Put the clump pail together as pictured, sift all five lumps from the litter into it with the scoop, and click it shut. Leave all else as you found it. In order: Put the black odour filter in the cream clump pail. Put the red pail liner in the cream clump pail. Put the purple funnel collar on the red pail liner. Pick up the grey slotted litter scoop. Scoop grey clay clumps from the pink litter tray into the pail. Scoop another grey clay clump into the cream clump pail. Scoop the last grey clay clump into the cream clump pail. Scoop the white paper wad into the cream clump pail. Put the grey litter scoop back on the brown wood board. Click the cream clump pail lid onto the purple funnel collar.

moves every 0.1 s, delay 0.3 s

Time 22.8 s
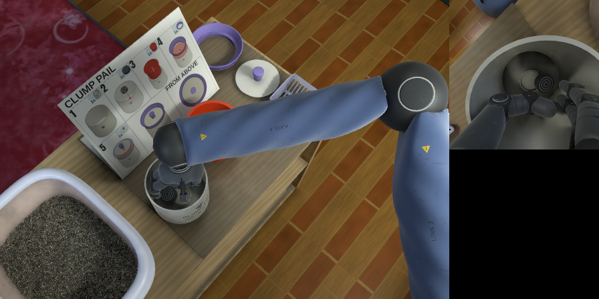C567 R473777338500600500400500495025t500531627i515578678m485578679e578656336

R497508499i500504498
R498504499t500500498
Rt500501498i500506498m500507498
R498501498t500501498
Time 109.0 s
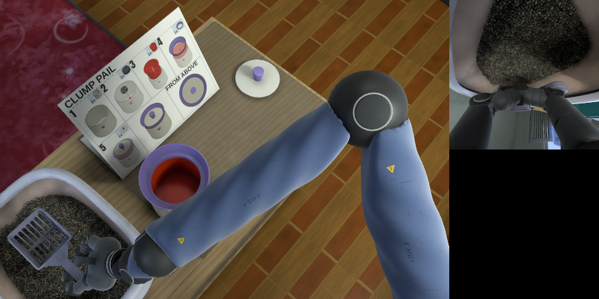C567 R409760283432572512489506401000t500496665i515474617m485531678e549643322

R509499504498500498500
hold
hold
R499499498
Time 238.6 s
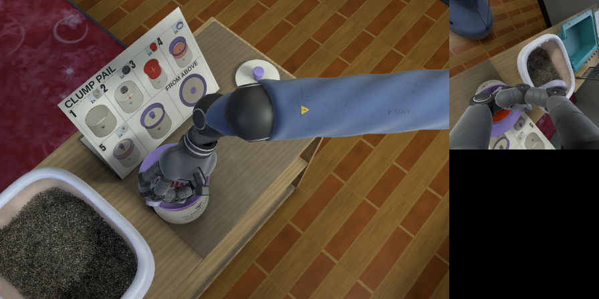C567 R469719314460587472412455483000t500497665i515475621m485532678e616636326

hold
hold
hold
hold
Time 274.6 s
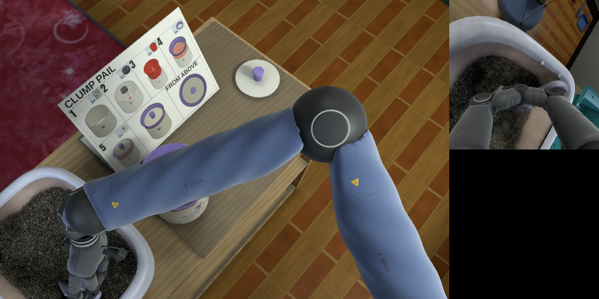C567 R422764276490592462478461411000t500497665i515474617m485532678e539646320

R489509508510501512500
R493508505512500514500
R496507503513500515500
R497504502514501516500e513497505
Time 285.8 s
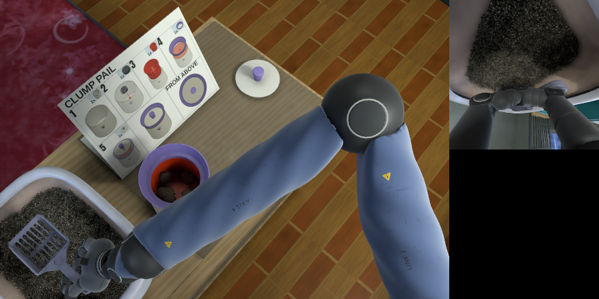C567 R411760284438578508489501401000t500497665i515474617m485532678e550639320

hold
hold
hold
R499492499494500494500
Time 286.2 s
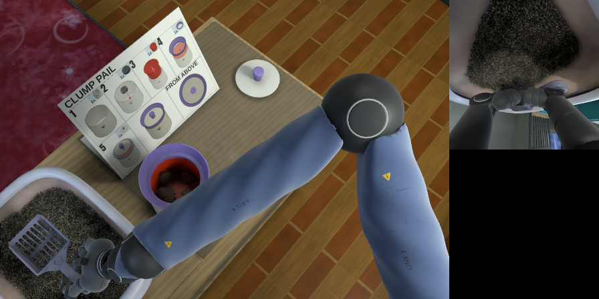C567 R411760284438578508489501401000t500497665i515474617m485532678e550639320

R499485500489501488500e500495496
R499480501487501485500e498493494
R499480500487500485500e495496495
R499480501487500486500
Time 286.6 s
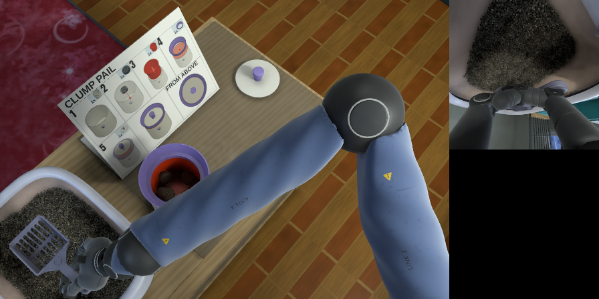C567 R411759284442581504488497401000t500497665i515474617m485532678e551639320

R499481501487501486500
R499481501487501485500
R499481500487500485500
R499481500487500485500
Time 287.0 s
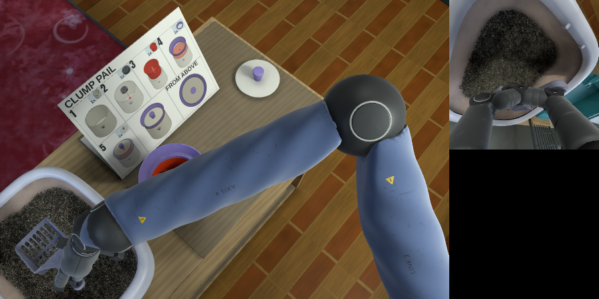C567 R411751285461591486484479404000t500497665i515474617m485532678e549636317

R499483501487501485500
R499483501487501485500e472502486
R499483501487500485500
R499483500488500486500
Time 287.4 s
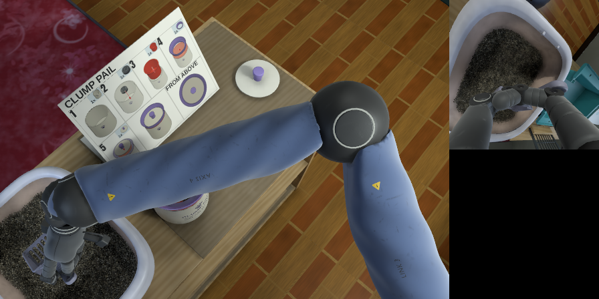C567 R411744285478593471478466408000t500497665i515474617m485532678e544637315

R499487501489500487500
R498495500490500489500
R498504500492500491500
R498518501
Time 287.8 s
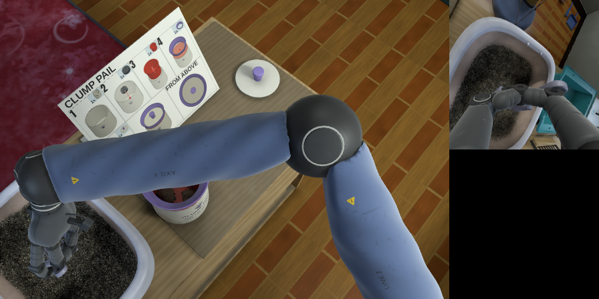C567 R412737286496589455469456416000t500497665i515474617m485532678e533637310

R498529501501500500500
R498532500503500503500
R498528500504501505500
R498526500506501505500
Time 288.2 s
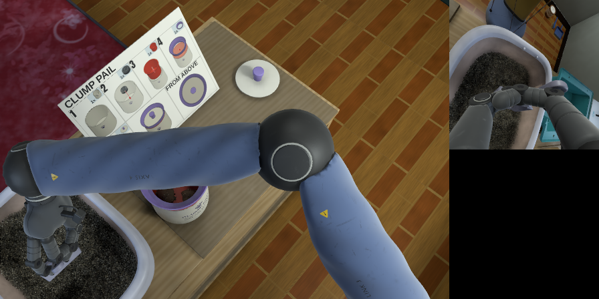C567 R411744287504585447465452420000t500497665i515474617m485532678e524643308

R498524499506500506500
R497524499507500508500
R497523501509500509500e511507511
R495521502511501511500e512503509
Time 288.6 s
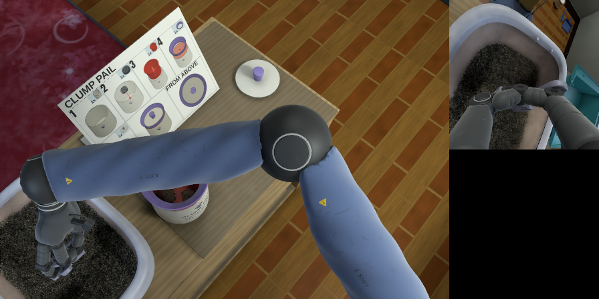C567 R410755287498588453468455417000t500497665i515474617m485532678e526648313

R493519503513501513500
R492519505513501514500
R490518506513500514500i500501503
R490514506514500515500i500502505
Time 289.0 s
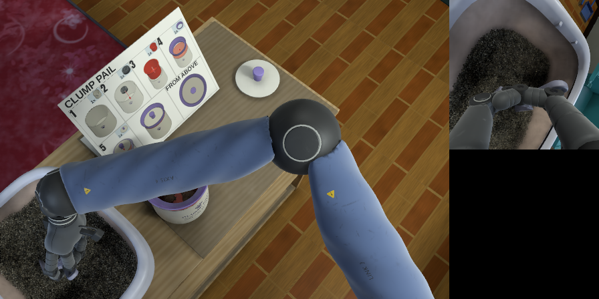C567 R408765289484593467474463411000t500497665i515474617m485532678e532650317

R491509505514501515500i500503507
R492503504514501516500i500504508e511496504
R494499504514501516500i500505507
R496494502515500516500i500505505
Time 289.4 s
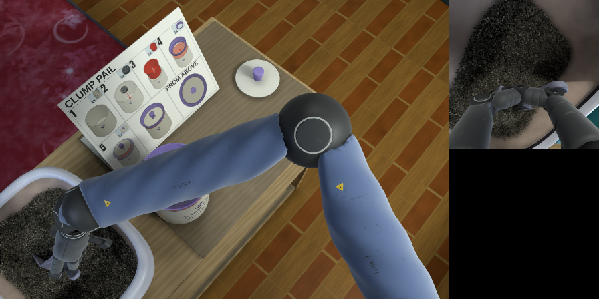C567 R404772291469593482480475405000t500497665i515474618m485532678e535651319

R498492500515500515500
R501487497514499515500
R505483494513499515500e514491502
R510480489511498512500
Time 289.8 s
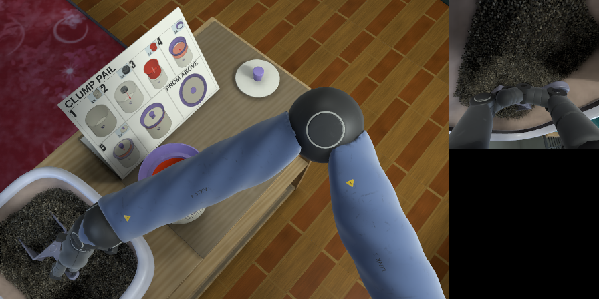C567 R401772294451587499483490402000t500497665i515477623m485533678e539648320

R515480484508498509500i500496494
R518482480506498506500i500495491
R518485479504498504500i500495491e512490500
R511491485i500496491e507494500
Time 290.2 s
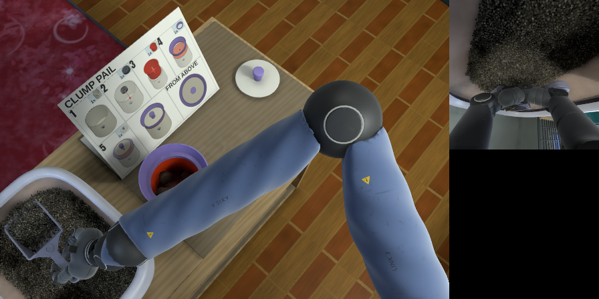C567 R403765291436576511486503401000t500498665i515478624m485533678e544643320

R504495494i500497495e503499501
R500499499500500501500i500499499e501502502
Re501503502
hold
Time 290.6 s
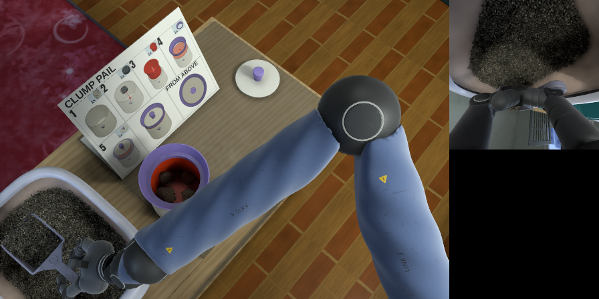C567 R409760285433573513488507401000t500496666i515473615m485532678e549639319

hold
R500498498501500501500
R500498498
R496498493
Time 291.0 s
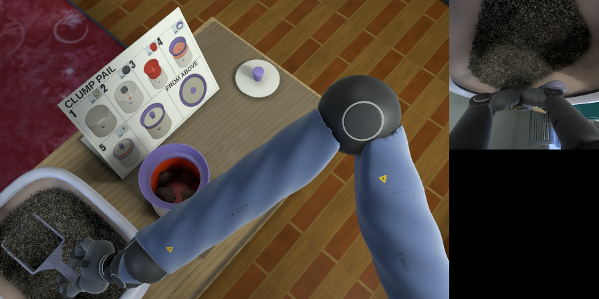C567 R409760285432573513488507401000t500496666i515473615m485532678e549639319

R490498487
R501499499
R520499522e528504515
R512497512e515502508
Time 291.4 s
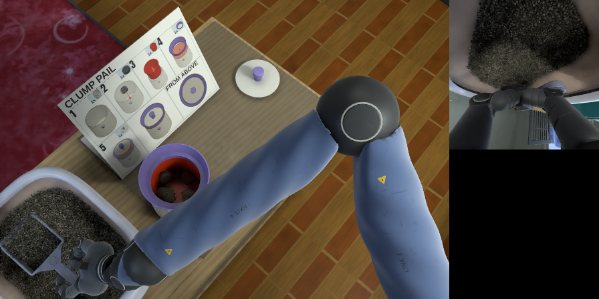C567 R407760283432572513488507401000t500496666i515473616m485532678e547639318

R483497476499500500500e474499488
R486500478498500497500e480500491
R521501518498500496500e529503515
R527498523496500496500e533504517
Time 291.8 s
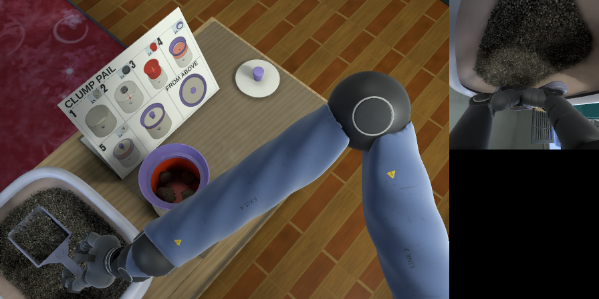C567 R408759284432572512488506401000t500496666i515473616m485531678e547638318

R494498482494499495500e484501493
R477501465495499493500
R506501501496500493500i500504506
R531498530496500496500i500505508e539505520
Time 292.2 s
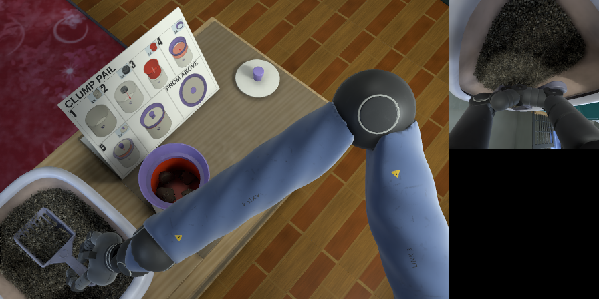C567 R412760285437577508489501401000t500496666i515473615m485531678e550638319

R508497503497500499500i500505509e504502503
R476499468i500505508e463500484
R490501488i500502504e489502497
R524499529i500499499e535505518
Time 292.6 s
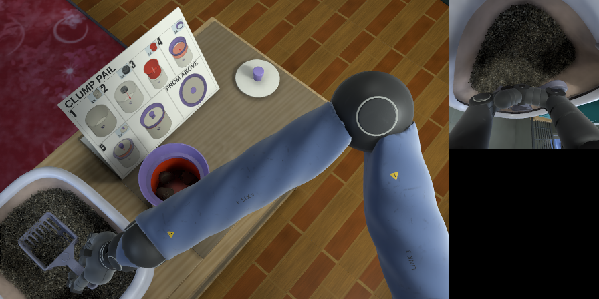C567 R416760288442582504488496401000t500496665i515476620m485531678e555638321

R513496516503500504500e517505510
R472497472506500508500e464502485
R471500475509500509500e468502487
R507499520510500510500e522507514
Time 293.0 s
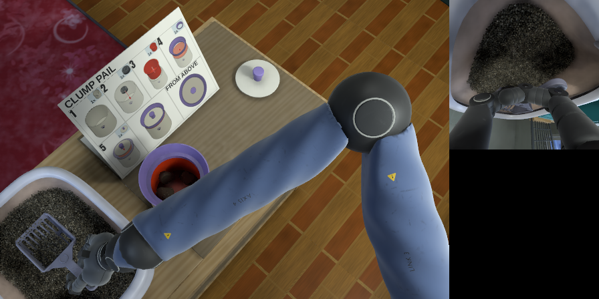C567 R415760287441581504489497401000t500497665i515477623m485532678e555638321

R519496533508501510500i500498495
R490496494504500507500i500497492e485506497
R466499464503500504500i500496490e456502481
R491500492i500497492e494503499
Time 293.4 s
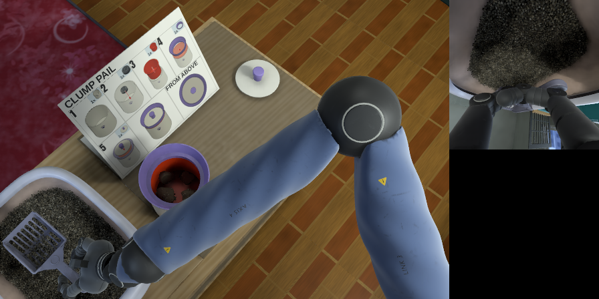C567 R412760288433573514488508401000t500497665i515476622m485532678e550638319

R528499532501500500500i500498496e542506523
R521496515496500497500i500500502e523502512
R485499467492500492500e470497484
R485501467490500487500e474496486
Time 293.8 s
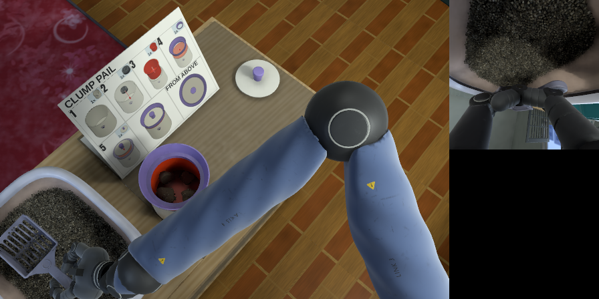C567 R410760288430569516488511401000t500497665i515473614m485532678e552639321

R519498511489500485500e523498509
R536492533488500487500
R503490498490499489500
R470492467493499492500e459498481
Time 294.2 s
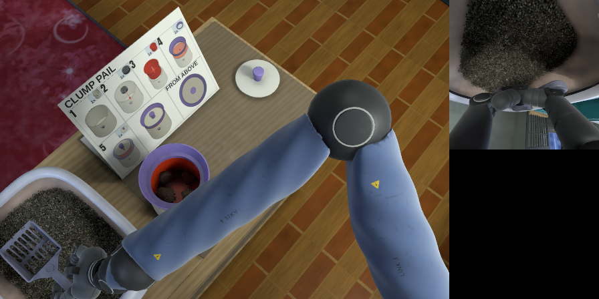C567 R410760284441580507488499401000t500497665i515473616m485532678e550637319

R491498491498500496500e491499495
R525501528503500502500e534503517
R513504510507500509500e514506510
R475507469510500513500e465504487
